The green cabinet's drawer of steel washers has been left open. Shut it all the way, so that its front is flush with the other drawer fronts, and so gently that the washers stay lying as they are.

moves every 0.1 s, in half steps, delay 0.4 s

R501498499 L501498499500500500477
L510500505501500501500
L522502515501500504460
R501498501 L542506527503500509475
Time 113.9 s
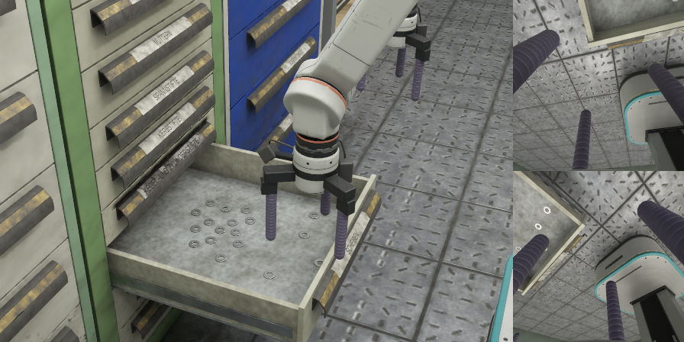C533 R570662586500600500540500592116e629521568 L521674474500600500540500592116e572528455

L558512539505500511471
L569522545507500516500
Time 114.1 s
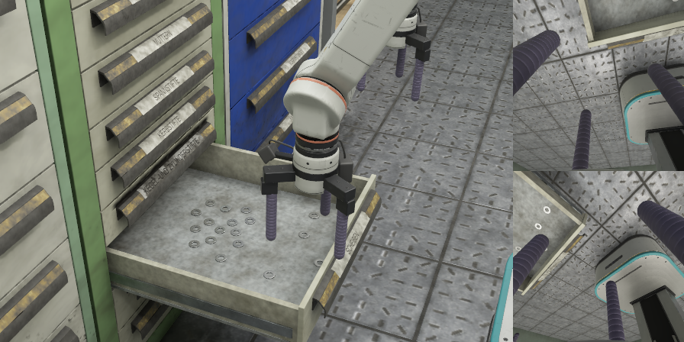C533 R570662586500600500540500592116e629521568 L521674474500600500540500592107e572528455

L572534547508500517470
L569548545508500517500
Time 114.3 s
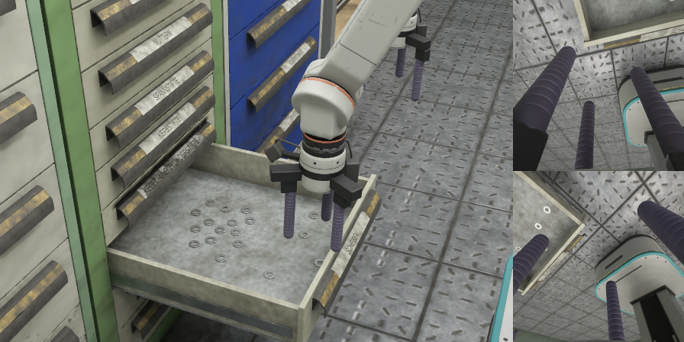C533 R570662586500600500540500592116e629521568 L524675477498600501540500592071e573527456

L564560542508500514470
L553572536508500514500
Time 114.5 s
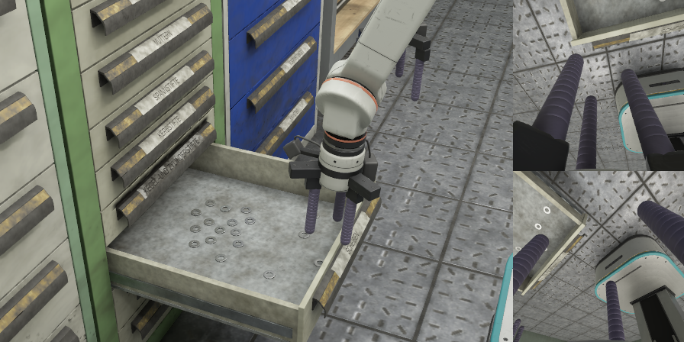C533 R570662586500600500540500592116e629521568 L531677481493600503540500592046e576526460

L541580532508500517500
L530586526508500517500
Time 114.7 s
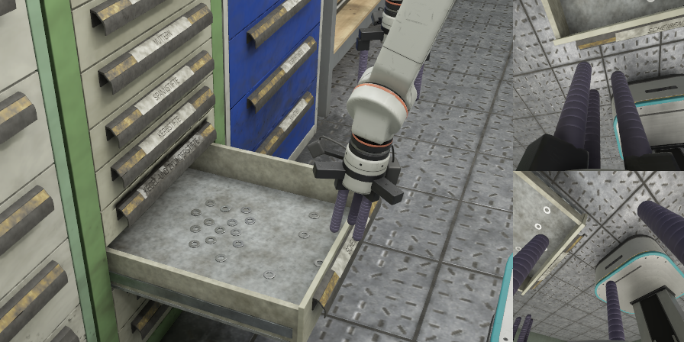C533 R570662586500600500540500592116e629521568 L539681487486599506540500592024e579526466

L522590523508500517500e464600556
L512588519509502516500e452604528
